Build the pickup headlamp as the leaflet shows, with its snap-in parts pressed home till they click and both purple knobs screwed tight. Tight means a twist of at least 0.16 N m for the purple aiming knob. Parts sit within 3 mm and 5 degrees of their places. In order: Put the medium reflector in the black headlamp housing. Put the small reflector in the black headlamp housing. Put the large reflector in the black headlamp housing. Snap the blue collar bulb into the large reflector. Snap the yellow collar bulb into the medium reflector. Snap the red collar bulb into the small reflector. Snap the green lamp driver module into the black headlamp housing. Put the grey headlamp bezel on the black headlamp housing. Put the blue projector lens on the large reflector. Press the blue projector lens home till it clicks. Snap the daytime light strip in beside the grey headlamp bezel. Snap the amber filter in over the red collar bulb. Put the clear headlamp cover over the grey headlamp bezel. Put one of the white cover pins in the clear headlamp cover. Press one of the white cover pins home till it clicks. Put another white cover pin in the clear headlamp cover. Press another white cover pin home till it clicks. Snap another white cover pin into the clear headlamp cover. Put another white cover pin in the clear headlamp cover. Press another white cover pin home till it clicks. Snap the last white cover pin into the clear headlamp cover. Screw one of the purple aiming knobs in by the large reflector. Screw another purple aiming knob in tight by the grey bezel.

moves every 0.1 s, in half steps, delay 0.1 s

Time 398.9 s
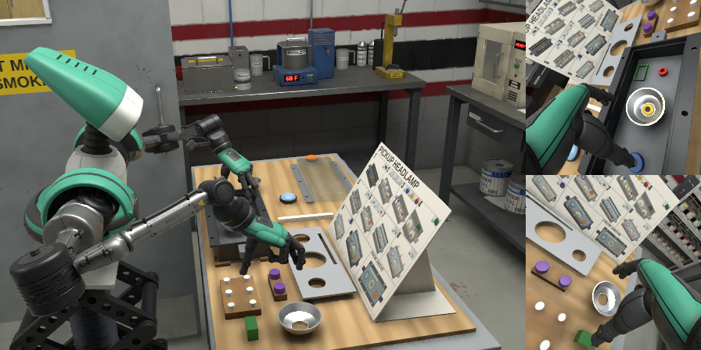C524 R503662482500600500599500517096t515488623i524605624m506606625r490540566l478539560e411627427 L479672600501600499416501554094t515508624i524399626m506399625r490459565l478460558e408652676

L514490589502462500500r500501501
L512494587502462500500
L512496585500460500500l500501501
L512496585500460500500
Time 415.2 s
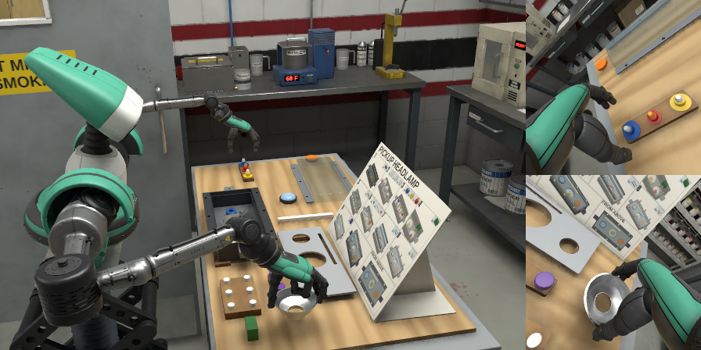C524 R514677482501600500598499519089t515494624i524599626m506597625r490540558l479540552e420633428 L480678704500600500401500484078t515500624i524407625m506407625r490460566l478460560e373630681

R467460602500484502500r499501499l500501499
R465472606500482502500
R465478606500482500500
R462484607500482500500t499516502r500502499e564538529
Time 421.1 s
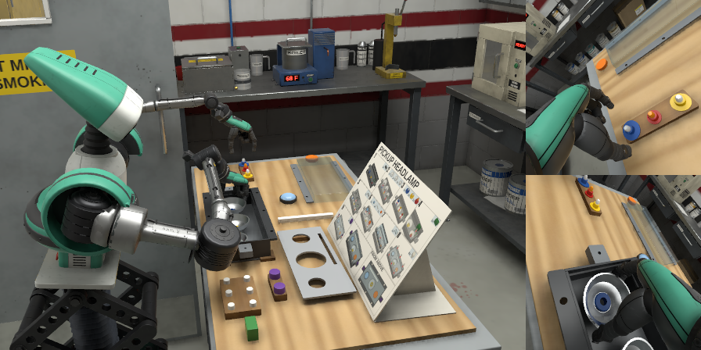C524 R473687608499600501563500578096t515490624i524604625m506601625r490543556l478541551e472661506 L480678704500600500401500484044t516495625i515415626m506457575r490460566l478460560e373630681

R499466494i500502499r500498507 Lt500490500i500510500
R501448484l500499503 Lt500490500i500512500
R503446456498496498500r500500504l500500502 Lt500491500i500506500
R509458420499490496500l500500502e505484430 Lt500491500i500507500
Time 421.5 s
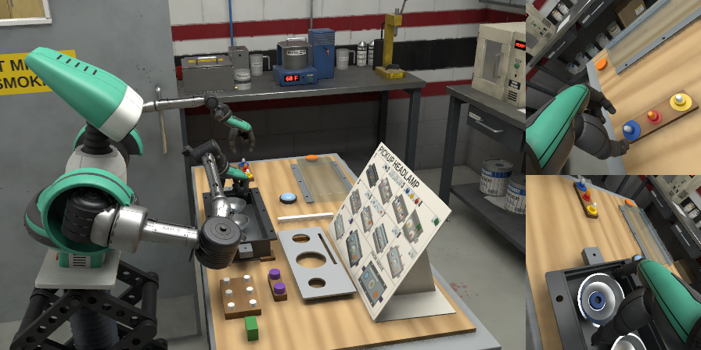C524 R473679606499600501562500578096t515488623i524602626m506606625r490541563l478539556e473658504 L480678704500600500401500484026t515484625i515428626m506457575r490460566l478460560e373630681

R513474395497486493500r500500502e499490396 Lt500497500i500503500
R513484385497482491500r500500502l500500502e489496383 Lt500497499i500509498m500500499l501500499
R513490383497480491500 Lt500498499i500502499l501500500
R513494383495478491500l500500502 Li500502499
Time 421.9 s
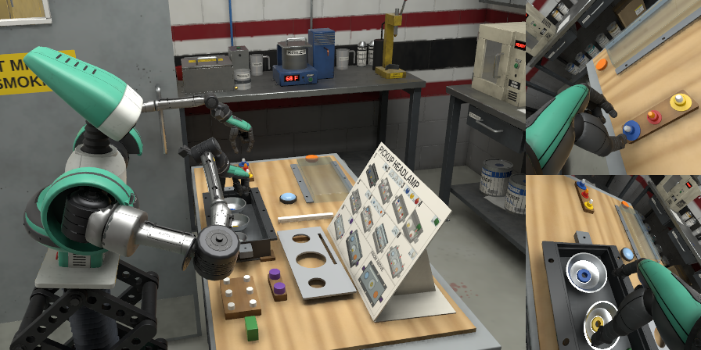C524 R476674588503600500555498583096t515488623i524602626m506606625r490541565l478539558e473656488 L480678704500600500401500484018t515478625i516433626m506457575r490460566l478460559e373630681

R513494385495478491500 Lt500493499i500505499m500500499r500499499l500500499
R511496384496478489500 Lt500488498i501511497m500500497r500500497l500500497
R511498382496476489500 Lt501487497i502512497
R511500382496476489500 Lt499503501i499494501m500500502r500500501l500501501
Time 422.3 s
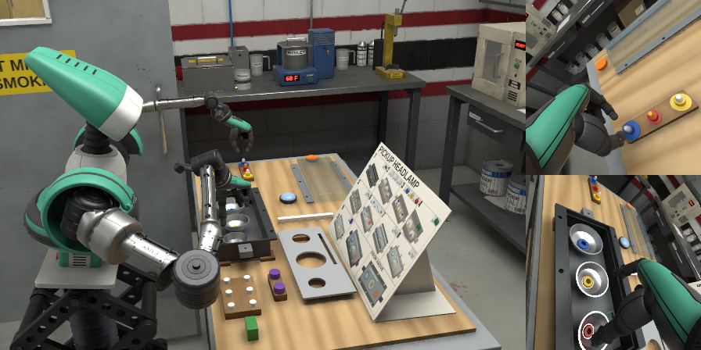C524 R479673562511599499540496591096t515488623i524602626m506606625r490540566l478539560e460655457 L480678704500600500401500484004t515469623i516442623m506457572r490460564l479460557e373630681

R513500383496476489500 Lt499507502i498489503m500500502r500500502l500500502
R513500383496476489500 Lm500500502l500500502
R513500383495474491500 Lm500500501r500500501l500500501
R513500385495474491500
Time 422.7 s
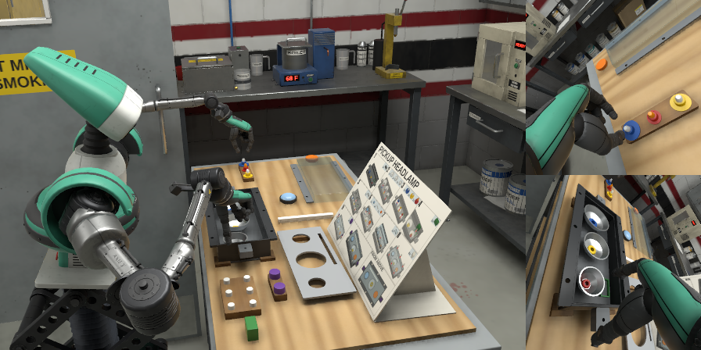C524 R481672538519598500524496597096t515488623i524602626m506606625r490540566l478539560e438647436 L480678704500600500401500484012t515473624i515434625m506457574r490460565l479461559e373630681

R515502385496476489500
R515502383496476489500
R515502383495478491500e398420479
R515504383495478491500e416442492
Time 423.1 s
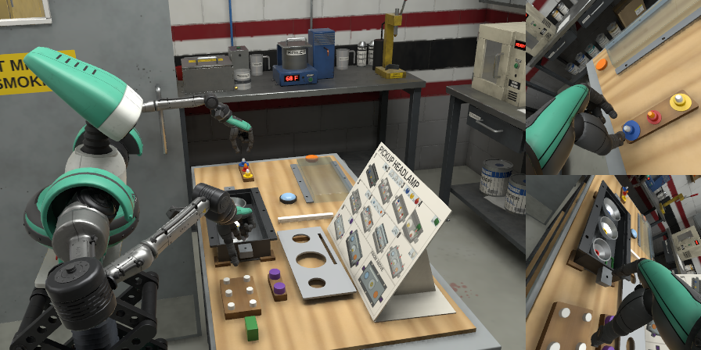C524 R484673515526597501506497600096t515488623i524602626m506606625r490540566l478539560e415629428 L480678704500600500401500484013t515474624i515434625m506457574r490460566l479461559e373630681

R515506383497478491500
R515508383497478491500
R515510383497480491500
R515514385495482493500
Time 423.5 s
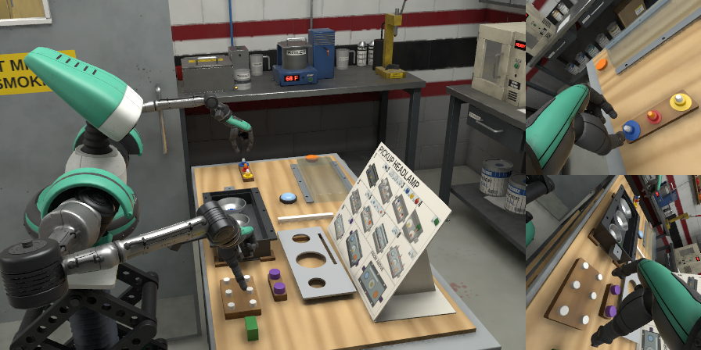C524 R487674491531595505491498600096t515488623i524602626m506606625r490540566l478539560e403623428 L480678704500600500401500484013t515474624i515434625m506457574r490460566l479461559e373630681

R513520397497488495500
R511528419
R507526446498498500500
R502516476
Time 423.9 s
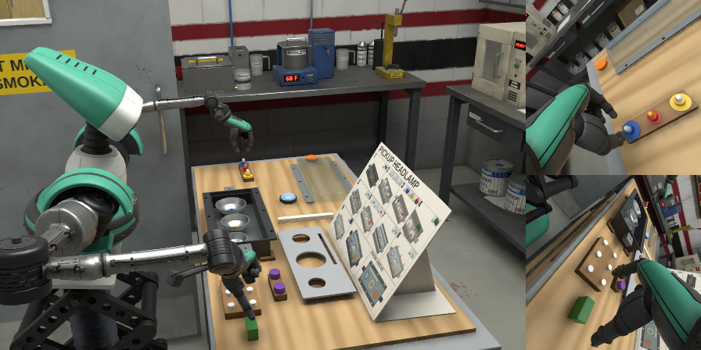C524 R490678472534594506484499599096t515488623i524602626m506606625r490540566l478539560e400622428 L480678704500600500401500484013t515474624i515434625m506457574r490460566l479461559e373630681

hold
R500500500
hold
hold
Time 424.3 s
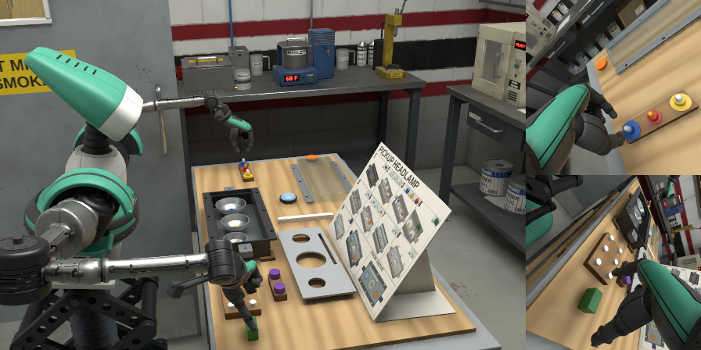C524 R490679471534594506484500599096t515488623i524602626m506606625r490540566l478539560e400622428 L480678704500600500401500484013t515474624i515434625m506457574r490460566l479461559e373630681

hold
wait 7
Rt500509502i500498500m500495500 L500514500
Rt500515502i500493500m500490500 L500530498
Rt500516501i500492499m500488500 L498542498
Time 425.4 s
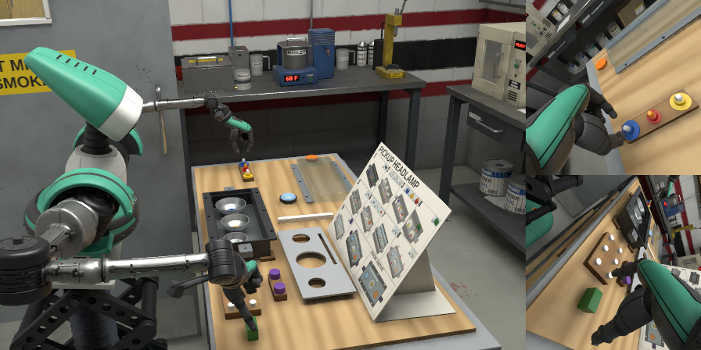C524 R490679471534594505484500599090t515495625i524598627m506601625r490540566l478539560e400622428 L480681704500600500401500484013t515474624i515434625m506457574r490460566l479461559e373630681

Rt500511500m500488500 L500542500
Rt500509499i500493499m500488500 L500538502
Ri500490500m500489500 L500528500
Rt500505500i500494500m501495500 L500520500
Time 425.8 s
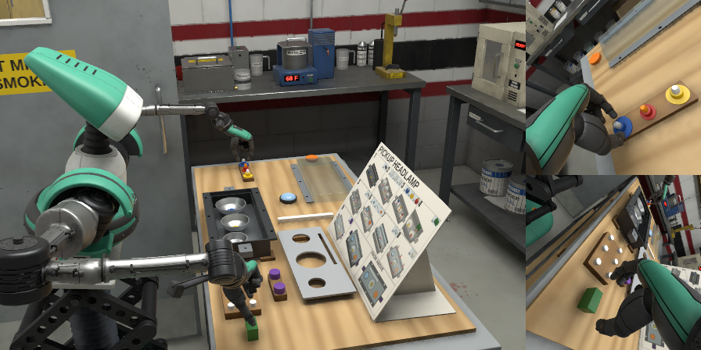C524 R490679471534594505484500599064t515508624i524588625m506586625r490540566l478539560e400622428 L480689704500600500401500484013t515474624i515434625m506457574r490460566l479461559e374630681

Ri500495500m501496500 L500512500
Rt500504500i500499500m500499500
Rt500508500i500497500m500496500r500500498l501500498
Rt500501500i500499500m500499500r500499500l501500500
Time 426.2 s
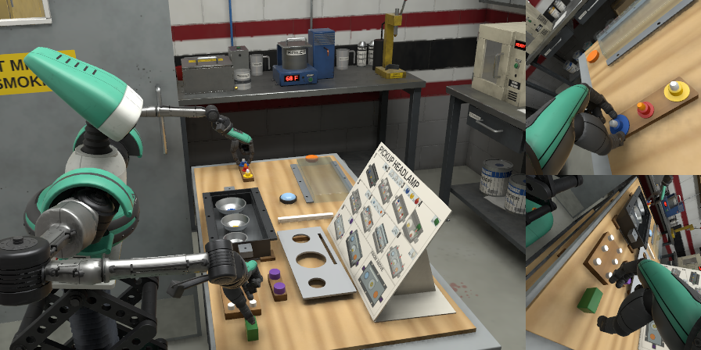C524 R490679471534594505484500599055t515513624i524583625m506583625r490540566l478539560e400622428 L480690704500600500401500484013t515474624i515434625m506457574r490460566l479461559e374631681

Rt500498500i500499500
Rr500500501l500500501
L500502500
L500504500
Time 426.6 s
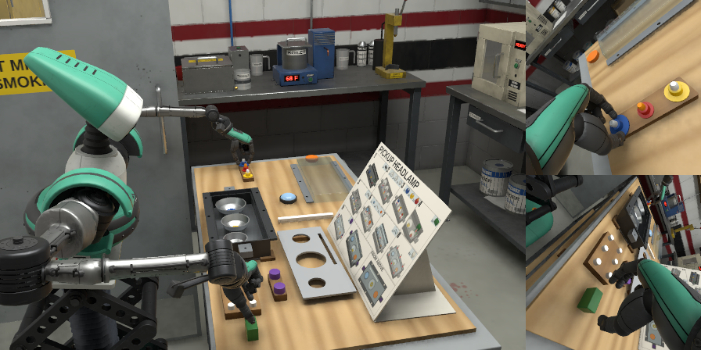C524 R490679471534594505484500599056t515512624i524582625m507582625r490540566l479539560e400622428 L480690704500600500401500484013t515474624i515434625m506457574r490460566l479461559e374631681

hold
L498504500
hold
Lt501499500
L500504500
Lt500497500i500503500
L500500500t500495500i500505500
L502498502
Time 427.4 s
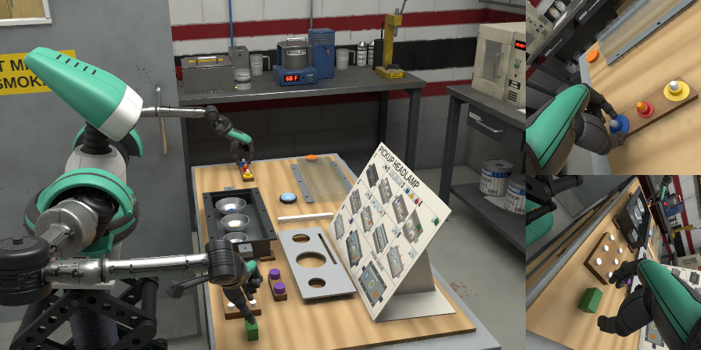C524 R490679471534594505484500599056t515511624i524582625m507582625r490540566l479539560e400622428 L479691704501600500401501484011t515472624i515434626m506457574r490460566l479461559e374631681

L502498502t500495500i500501500
Lt501495499i501507498
Lt501487496i502514495m500500497r500499498l500500498
Lt502480493i504522492r500500497l501500497
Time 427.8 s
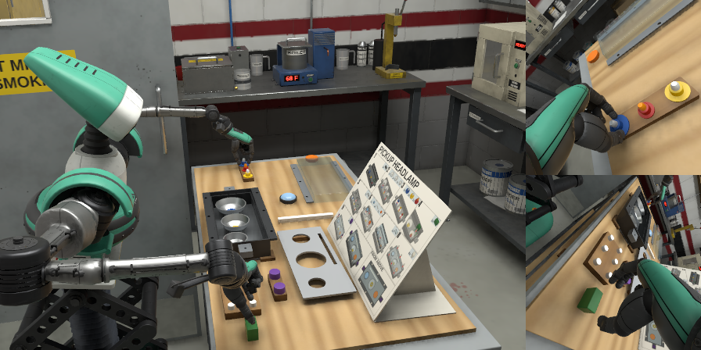C524 R490679471534594505484500599056t515511624i524582625m507582625r490540566l479539560e400622428 L480690704500600500401500484010t515471625i515435626m506457574r490460565l478461559e374631681

Lt502478492i504523492m500500497
Lm500500497r500500497l501499497
Lm500500497r500500497
Lm500500497l500500498
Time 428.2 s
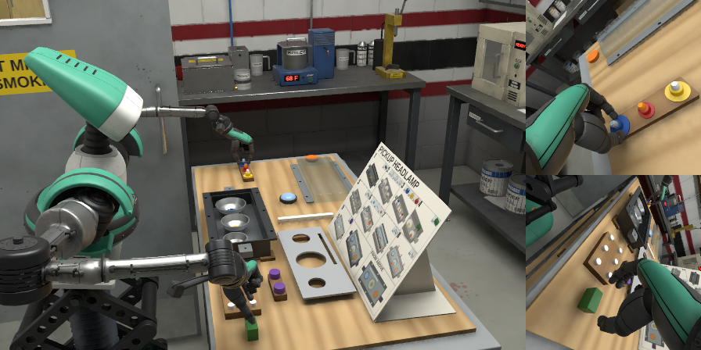C524 R490679471534594505484500599056t515511624i524582625m507582625r490540566l479539560e400622428 L480690704500600500401500484010t515471625i515436626m506457570r491460562l479460555e374631681

Lm500500497r500500497l500500498
L500492500
L500482500m500500497r500499497l500499498
L498472500
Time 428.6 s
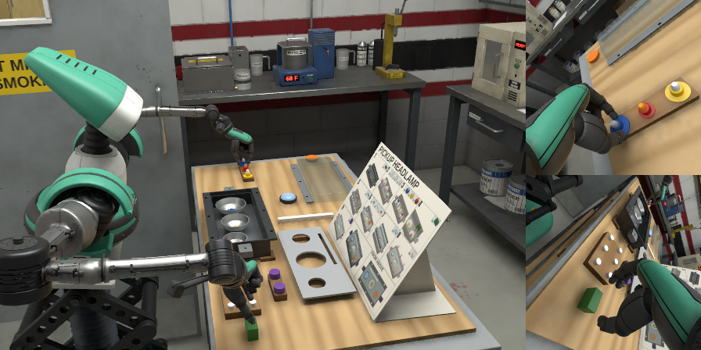C524 R490679471534594505484500599056t515511624i524582625m507582625r490540566l479539560e400622428 L480689704500600500401500484010t515471625i515436626m506457567r491460559l479460553e374631681

L498468498m500500497r499499498l500499498
L498458488500502500500
L499448471500504500500
L495446444500508500500m500499499r500499499l500499499
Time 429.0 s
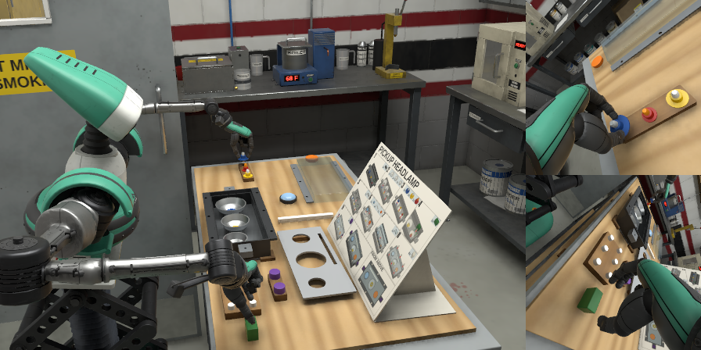C524 R490679471534594505484500599056t515511624i524582625m507582625r490540566l479539560e400622428 L480681702500600500401501485010t515471625i515436626m506457564r490459557l478459551e372629681

L493454416500516502500
L491468395500522502500
L492476389498526500500
L492482387498528500500
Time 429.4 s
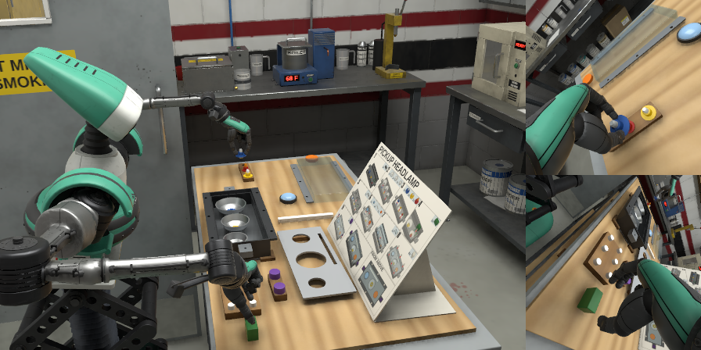C524 R490679471534594505484500599056t515511624i524582625m507582625r490540566l479539560e400622428 L478673682500600500400500498011t515471625i515436626m506456563r490458556l478458551e369626679

L492482387500528500500e498506500
L492486385500530502500
L494488386498530502500
L492490385498530502500
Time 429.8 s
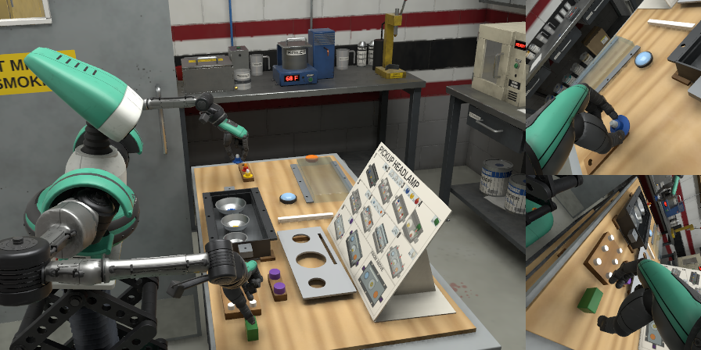C524 R490679471534594505484500599056t515511624i524582625m507582625r490540566l479539560e400623428 L476670660500600501402500518011t515471625i515436626m506456563r490458556l478458551e369627680

L492492385498530500500
L492496387500530500500
L492498387500530500500
L492504387500530502500
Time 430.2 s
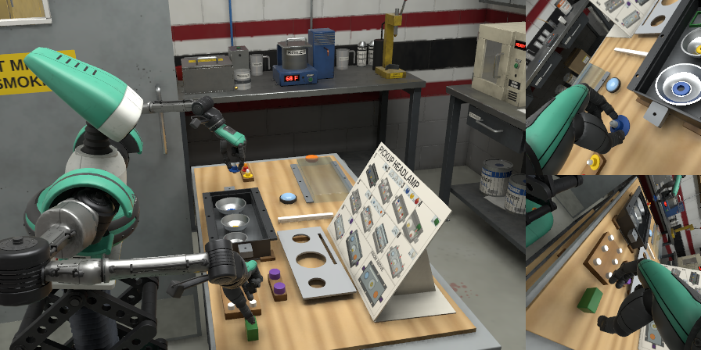C524 R490679471534594505484500599056t515511624i524582625m507582625r490540566l479539560e400623428 L474669637500600501408500538011t515471625i515436626m506456563r490458556l478458551e376631681

L492510387498528502500
L493524392498526500500
L492540397498524500500
L495552418500518500500e552538494
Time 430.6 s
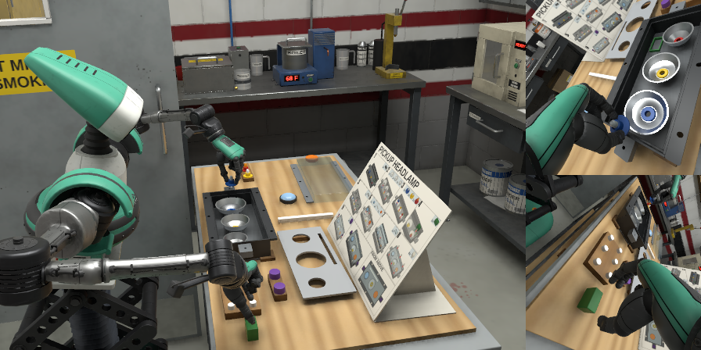C524 R490679471534594505484500599056t515511624i524582625m507582625r490540566l479539560e400623428 L473673615500600500416500555011t515471625i515436626m506456563r490458556l478458551e389641682

L496558449500510500500
L500546478
L497526493
hold
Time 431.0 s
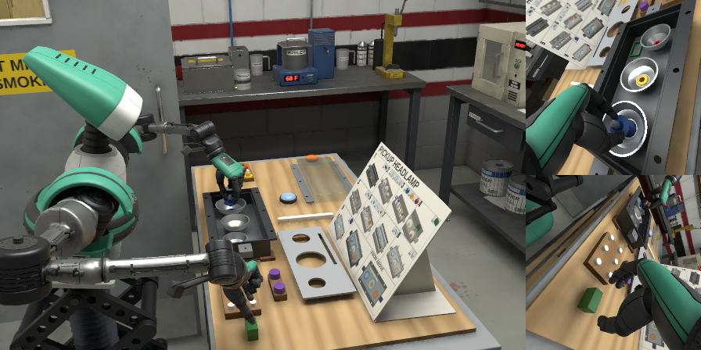C524 R490679471534594505484500599056t515511624i524582625m507582625r490540566l479539560e401622428 L472682608500600500419500558011t515471625i515436626m506456563r490458556l478458551e392645681

L500500500
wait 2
L498504500498500498500
L498512500
L498516500
